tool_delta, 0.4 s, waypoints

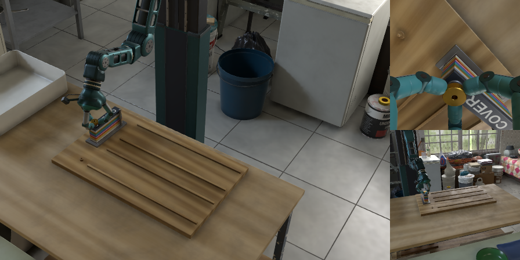R -332 1224 1499, 1 100 0, 32 0 95, 23, tips 0 -20 136, 17 10 135, -17 10 136. Base. Camera 1326, 2 64 77, 100 -3 0

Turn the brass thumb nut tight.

R501500501499500414505t500498500i502501500m498501500 B500500500
